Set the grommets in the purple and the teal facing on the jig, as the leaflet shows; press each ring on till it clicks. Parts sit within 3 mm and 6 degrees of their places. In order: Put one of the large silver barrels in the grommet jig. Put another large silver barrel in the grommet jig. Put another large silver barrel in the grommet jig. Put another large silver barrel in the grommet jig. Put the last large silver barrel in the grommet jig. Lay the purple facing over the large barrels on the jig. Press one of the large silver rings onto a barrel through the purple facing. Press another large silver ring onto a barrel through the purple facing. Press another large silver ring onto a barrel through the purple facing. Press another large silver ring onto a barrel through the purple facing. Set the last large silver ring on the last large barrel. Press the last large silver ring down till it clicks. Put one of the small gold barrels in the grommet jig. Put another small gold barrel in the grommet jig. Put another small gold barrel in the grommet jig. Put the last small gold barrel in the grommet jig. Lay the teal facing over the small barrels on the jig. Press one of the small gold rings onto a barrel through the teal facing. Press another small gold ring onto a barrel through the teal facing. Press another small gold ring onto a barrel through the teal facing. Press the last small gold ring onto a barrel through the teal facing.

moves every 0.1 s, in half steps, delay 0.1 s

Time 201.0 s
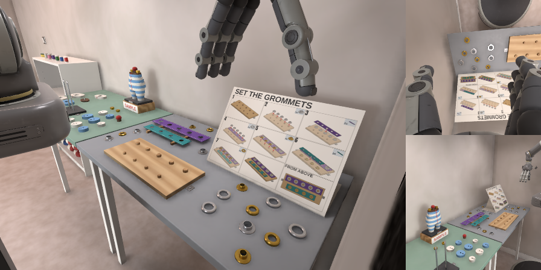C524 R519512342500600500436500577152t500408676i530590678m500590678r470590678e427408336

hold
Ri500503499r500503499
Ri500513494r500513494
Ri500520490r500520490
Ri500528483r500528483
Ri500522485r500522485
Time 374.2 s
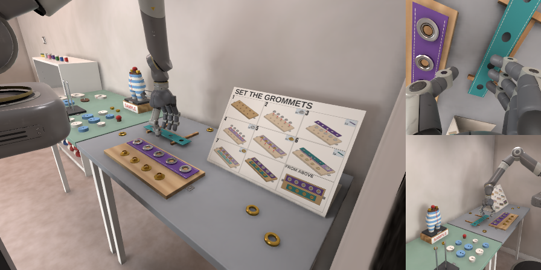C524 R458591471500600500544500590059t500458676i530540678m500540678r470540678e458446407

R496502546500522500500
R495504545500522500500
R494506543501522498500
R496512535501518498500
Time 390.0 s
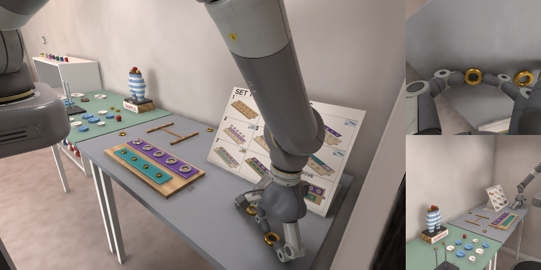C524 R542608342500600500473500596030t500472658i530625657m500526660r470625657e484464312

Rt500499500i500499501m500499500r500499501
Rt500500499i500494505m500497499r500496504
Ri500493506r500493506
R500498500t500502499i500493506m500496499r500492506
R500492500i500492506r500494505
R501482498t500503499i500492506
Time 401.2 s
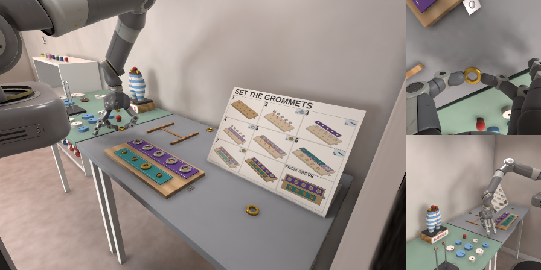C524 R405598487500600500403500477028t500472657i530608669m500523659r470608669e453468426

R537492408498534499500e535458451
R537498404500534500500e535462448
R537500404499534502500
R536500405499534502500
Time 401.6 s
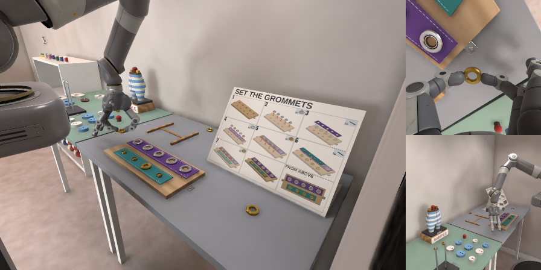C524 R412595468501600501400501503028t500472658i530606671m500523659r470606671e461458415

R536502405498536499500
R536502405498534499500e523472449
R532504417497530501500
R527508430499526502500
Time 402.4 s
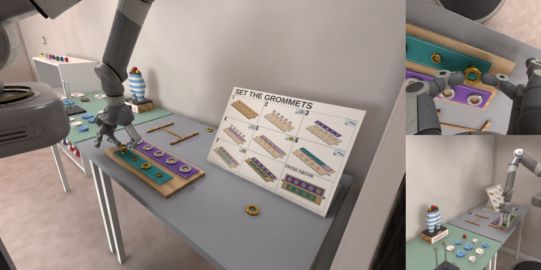C524 R424598436500600500410500543028t500472658i530606671m500523659r470606671e469449398

R501500498
hold
R500502500t500504498i500501499m500494498
R500508500500502500500t500510496i500502499m500486494r500501499
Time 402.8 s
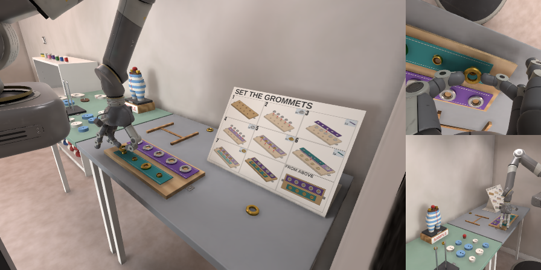C524 R424598435500600500410500543028t500472658i530606671m500523659r470606671e469449398

R500514500t500514494i500499500m500480490r500499500
R499516502i500497501m500480490r500497501
R499514502t500515492m500478489r500496502
R500514500t500516492i500496502m500477489r500496502
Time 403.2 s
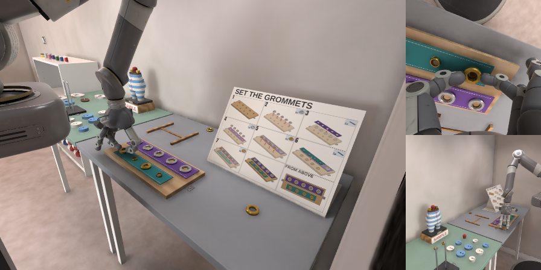C524 R424601436500600500410500544027t500473658i530605671m500523659r470605671e469451399

R501514498i500497502m500477488r500497502
R501516498t500517492i500496502m500475488r500497502
R500520500
Ri500497502m500473486r500497502
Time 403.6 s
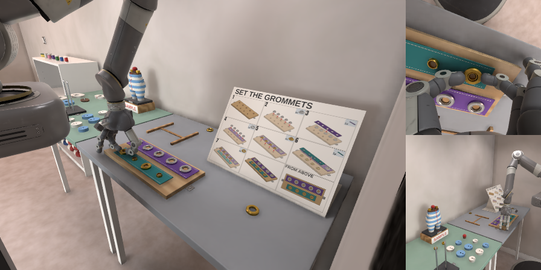C524 R424602435500600500410500544027t500473657i530601673m500523659r470601673e469453401

hold
R500508500t500518492i500497501m500472486r500497501
R500500500
R500500500i500498501m500472485r500497501
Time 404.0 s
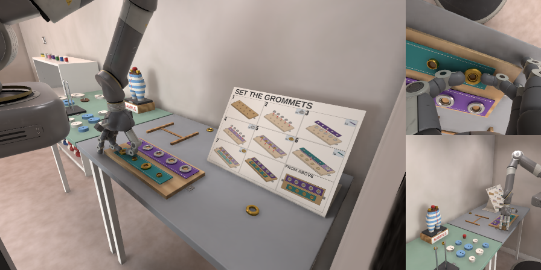C524 R424602436501600500410501544027t500473657i530597675m500523659r470597675e469453401

hold
hold
R500500500t500510496m500485494
Rt500500499i500500499m500499500r500501500
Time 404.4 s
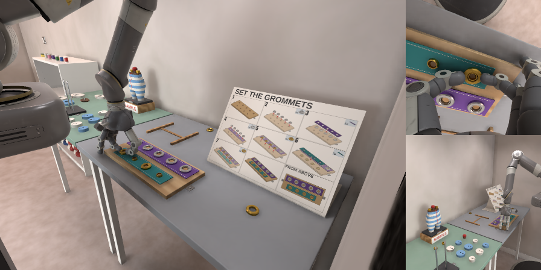C524 R424602436501600499410501544026t500473658i530596676m500523659r470595676e469452401

R501498498t500498500m500501500
Rt500497499m500503500
R502498501t500496500i500501500m500504500
Rt500494500i500509496m500508500r500508496
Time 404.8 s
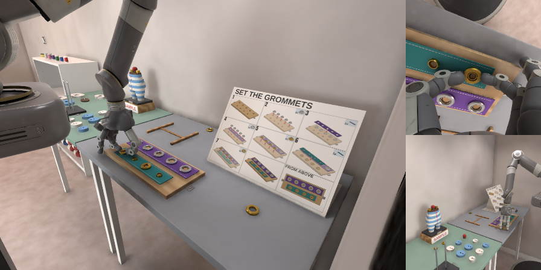C524 R424602435500600500410500544029t500471658i530596675m500523660r470597676e469452400

R500494500t500496500i500518491r500516491
R500486500i500520488r500516490
R508476507i500516489r500516489
R519472515i500511491r500514490
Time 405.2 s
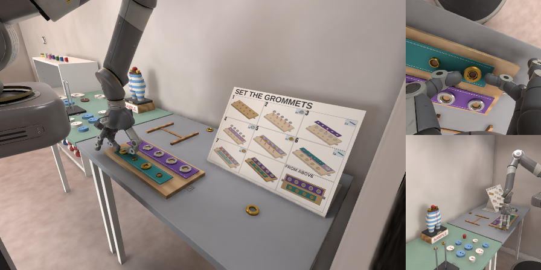C524 R424600436500600500410500544040t500467658i530612667m500531660r470610669e469451399

R537478528i500508493r500511492e512492475
R554488543e519506479
R562496552r500502498e520514486
R564500553r500501499e518520492
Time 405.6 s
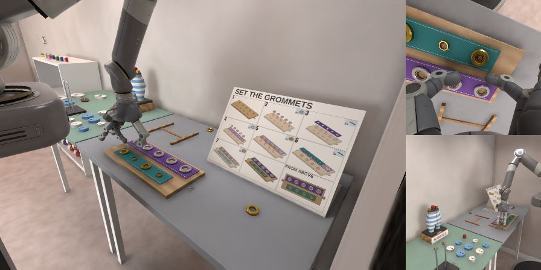C524 R434595443500600500410500544042t500466658i530623658m500531660r470623658e472450394

R566500554i500501499r500503497e519522495
R567500552e517524498
R568500553e515524502
R566500554e514526504
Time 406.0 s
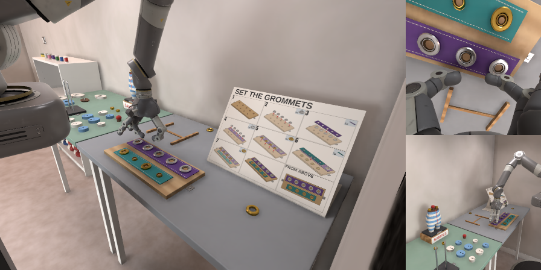C524 R448595455500600499410500544042t500466658i530624657m500531660r470622659e476455393

R566500554e512528507
R564500553e511530509
R566498554
R566500554
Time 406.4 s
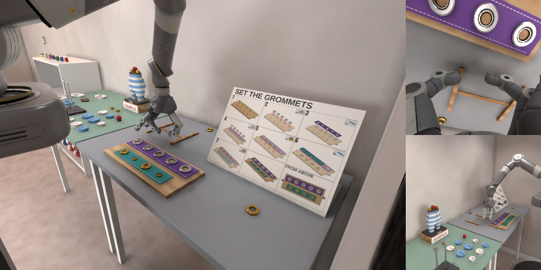C524 R461595466500600499410500544042t500466658i530625657m500531660r470622659e478460394

R566500554
R566500554
R566500554
R567500552e504544521
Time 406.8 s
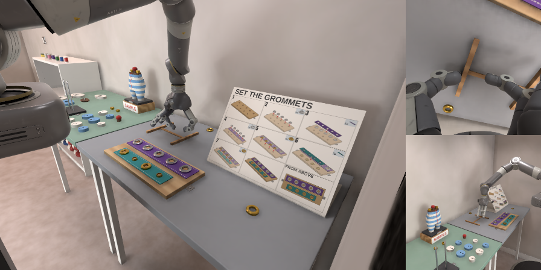C524 R478595479499600499410500544042t500466658i530625657m500531660r470622659e479470400

R567500552
R566500554
R566500554
R564500553
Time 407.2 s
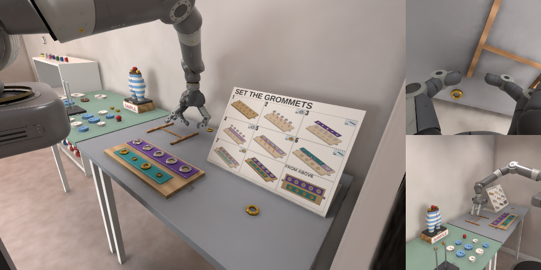C524 R491595490499600499410500544042t500466658i530625657m500531660r470622659e479478405

R563502550
R560506548
R549514540
R538520531
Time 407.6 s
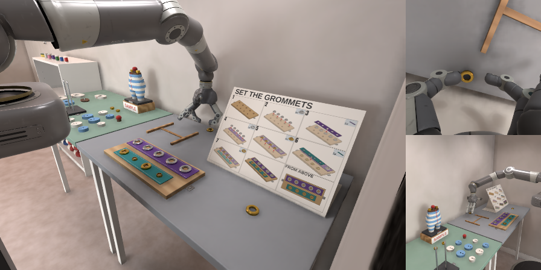C524 R505596501499600499410499544042t500466658i530625657m500531660r470622659e473491415

R522520517
R509516508
R503508502
hold
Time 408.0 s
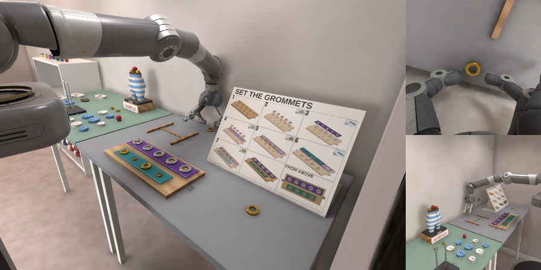C524 R510600505499600499410500544042t500466658i530625657m500531660r470622659e468502421

R500500500
hold
R500502500
R500508500
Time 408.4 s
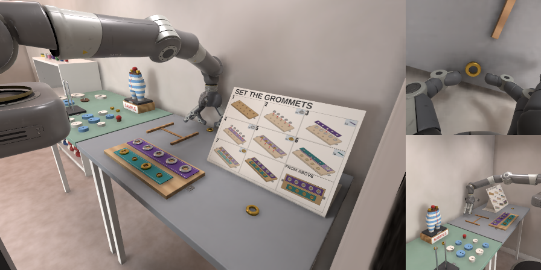C524 R510600506500600500410500544042t500466658i530625657m500531660r470622659e468501421

R499516502
R499524502
R500530500
R501526498
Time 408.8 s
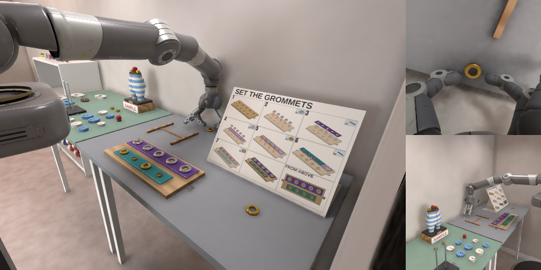C524 R510604506500600500410500544042t500466658i530625657m500531660r470622659e467504422

R500516500
hold
R500502500
Rt500501500m500500501
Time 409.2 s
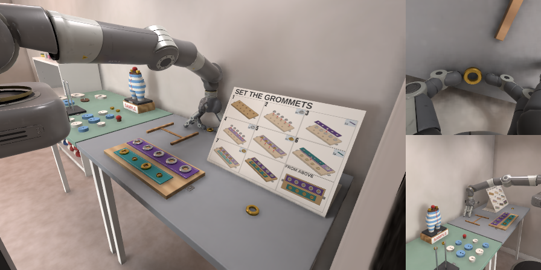C524 R510608506500600500410500544041t500466658i530625657m500531659r470622659e466508423

hold
Rt500505500m500497501r500502498
Rt500506500m500496500
Rm500495500
Rm500495500
Rt500502500m500496500
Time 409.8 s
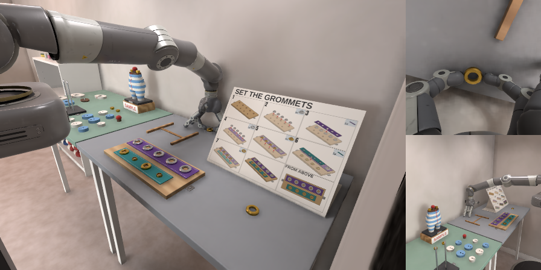C524 R510608506500600500410500544032t500472658i530625657m500527660r470622660e466508423

Rt500498500m500500501
Rt500500499i500497503m500498499r500501499
Ri500494505m500497499r500498502
Rt500502499i500493506m500496499r500496503
R500498500i500492506r500495504
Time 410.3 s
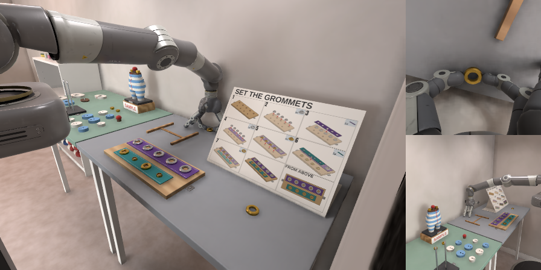C524 R510608506500600500410500544031t500471657i530622659m500525659r470621661e466508423

R501494498i500492506r500494504
R501490498t500503500i500492506r500493505
R500486500i500493505m500497499r500493505
R500476500i500493505r500492505
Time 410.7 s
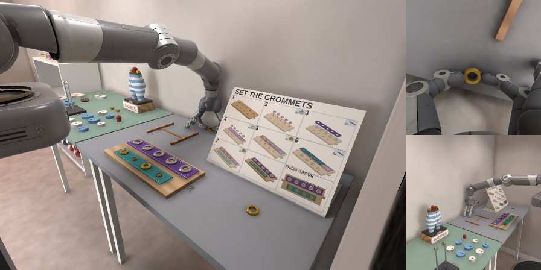C524 R510606506500600500410500544029t500472657i530614665m500524659r470615665e467506422

R498464499t500503499i500494504
R489456487500496500500e527448477
R477458473500490500500r500497502e538428458
R466468459500488500500e540424447
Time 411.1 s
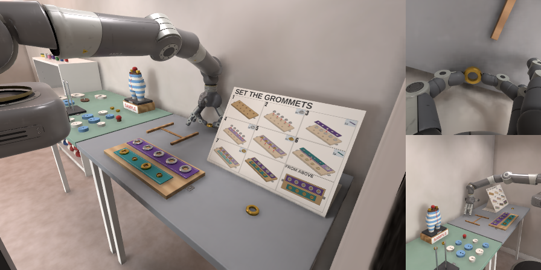C524 R508598504500600500409500542029t500472658i530607670m500524659r470607670e472494417

R454484448499488502500
R448496442499488502500
R447498437499488502500
R445500436499488502500
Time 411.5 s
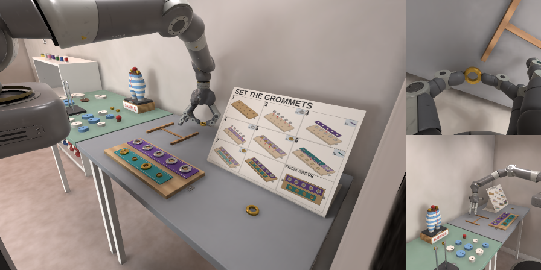C524 R500595494501600500406501534029t500472658i530606671m500524659r470605671e478482408

R446500438499486502500e517458454
R446500438499486502500
R448500438499488502500
R446500438499488502500
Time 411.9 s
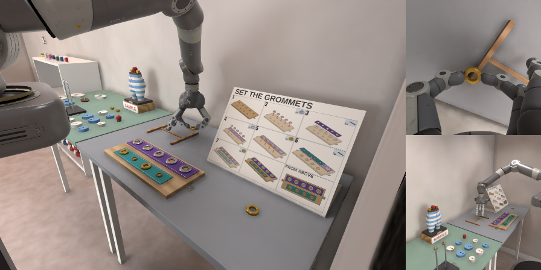C524 R487595480501600500403501524029t500472658i530606671m500524659r470605671e482471397

R446500438499486502500
R446500438499486502500e503470467
R447500437499488502500e502472469
R448500438499488502500e497470473
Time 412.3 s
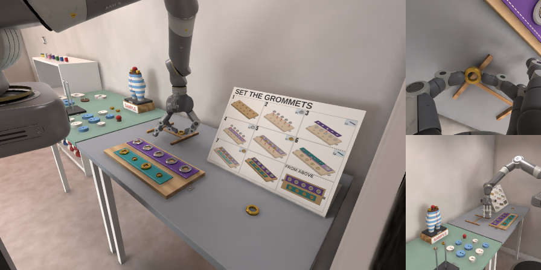C524 R475595466501600500401501514029t500472658i530606671m500524659r470605671e482463390

R447500439499488502500e495470476
R446500438497488501500e495474481
R446500438497486501500
R447500437499486502500
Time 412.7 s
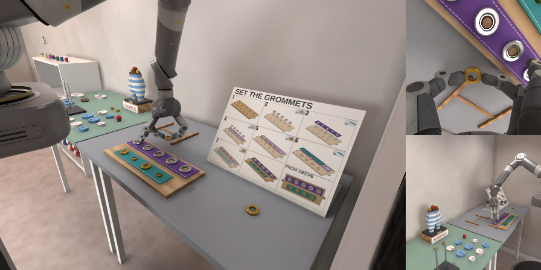C524 R463595452501600500400501505029t500472658i530606671m500524659r470605671e481456385

R447500437500488500500
R446500438500488500500
R446500441499486502500e491480488
R449500440499486502500e493484489
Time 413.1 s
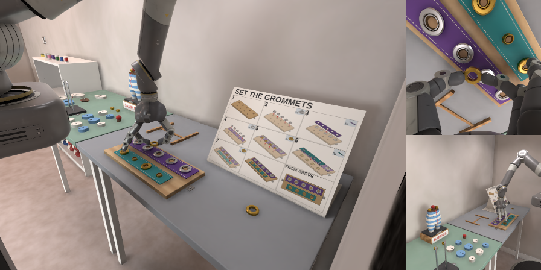C524 R451595438501600500400501495029t500472658i530606671m500524659r470605671e478449382

R451502441499488502500e491486495
R458506453499490502500e494492503
R468510463500492500500e496498507
R479512476e500504507
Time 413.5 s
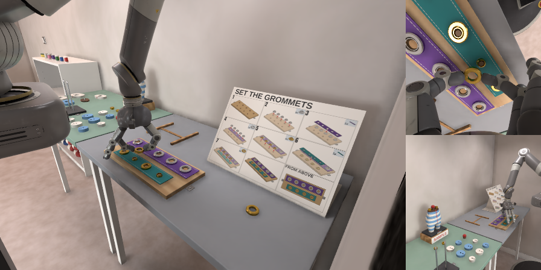C524 R441596426500600500401500485029t500472658i530606671m500524659r470605671e476446381

R489510487497498501500
R496506495497498501500
hold
hold
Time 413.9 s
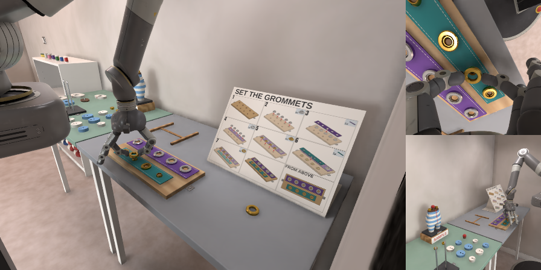C524 R438598423500600499401500483029t500472658i530606671m500524659r470605671e476447383

hold
R502508501t500505498m500494499r500501499
R502516501t500510495i500501499m500486494r500502499
R501516498t500516492i500499501m500477488r500499500
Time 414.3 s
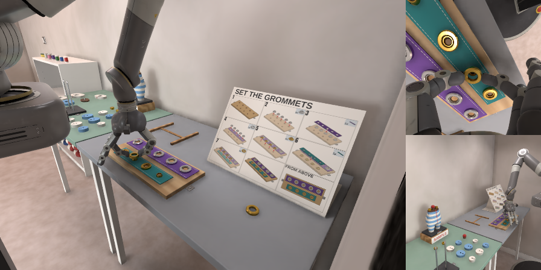C524 R438599423500600499402500483028t500472658i530606671m500524660r470605671e476448383

R499514497t500518490i500495503m500473485r500495503
R498512499t500519490i500493504r500493504
R500512500m500473485r500493504
R500516500i500496502m500472485r500494503
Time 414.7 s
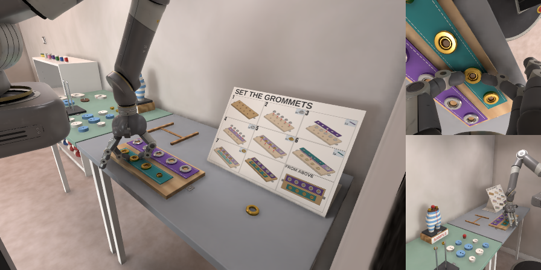C524 R438602423500600499402500483028t500473658i530601673m500524660r470601673e477450385

R500520500i500496502
hold
hold
R500508500t500518492i500497501m500471484r500498501
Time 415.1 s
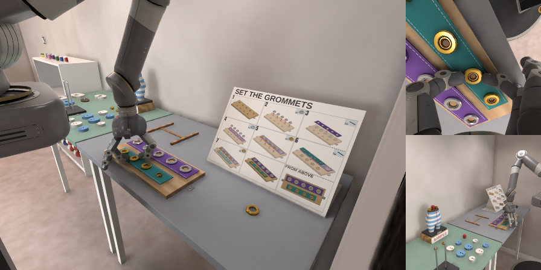C524 R438602423501600500402501483028t500473657i530597675m500524659r470596676e477451386

R500500500
hold
hold
hold
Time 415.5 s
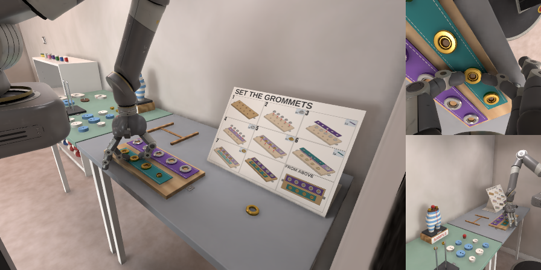C524 R438602423500600500402500483027t500473658i530595676m500524660r470595676e477450385

hold
hold
R501500498t500517492m500474486
Rt500508497m500487495
